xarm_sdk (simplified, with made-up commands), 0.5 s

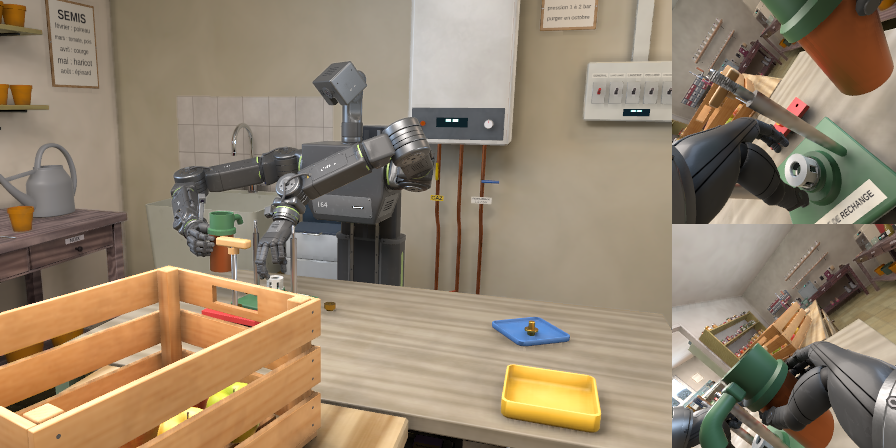R 575 -113 994, 4 100 -7, 100 -4 0, 50, tips 12 9 105, 17 71 105, 3 71 105, -10 71 102, -24 67 92. L 567 34 927, 4 15 -99, -100 9 -2, 58, tips 12 -4 105, 20 -74 106, 5 -75 105, -8 -34 56, -18 -33 50. Base. Camera 1690 732 1302, -88 -42 -20, -43 90 1
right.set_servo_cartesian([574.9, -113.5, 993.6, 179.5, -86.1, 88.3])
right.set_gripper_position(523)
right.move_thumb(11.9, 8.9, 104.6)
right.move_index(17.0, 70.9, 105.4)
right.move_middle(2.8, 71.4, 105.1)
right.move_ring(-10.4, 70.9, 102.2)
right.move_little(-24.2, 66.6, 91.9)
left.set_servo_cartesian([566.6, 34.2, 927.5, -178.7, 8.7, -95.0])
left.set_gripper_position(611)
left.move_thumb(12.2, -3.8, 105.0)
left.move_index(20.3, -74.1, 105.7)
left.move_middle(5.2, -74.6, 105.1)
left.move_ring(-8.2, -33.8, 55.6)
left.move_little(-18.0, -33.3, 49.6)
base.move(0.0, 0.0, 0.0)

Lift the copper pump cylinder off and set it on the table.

right.set_servo_cartesian([574.0, -112.8, 917.4, 182.2, -86.1, 85.6])
right.set_gripper_position(367)
right.move_thumb(19.0, 53.0, 88.4)
right.move_index(16.4, 44.9, 100.4)
right.move_middle(3.5, 57.1, 102.1)
right.move_ring(-10.2, 65.0, 101.3)
right.move_little(-24.3, 66.8, 91.8)
left.set_servo_cartesian([566.2, 34.3, 927.8, -178.7, 8.7, -95.0])
left.set_gripper_position(612)
left.move_thumb(12.3, -3.8, 105.0)
left.move_index(20.3, -74.3, 105.7)
left.move_middle(5.0, -74.7, 105.8)
left.move_ring(-8.2, -34.2, 55.9)
left.move_little(-17.9, -33.3, 49.5)
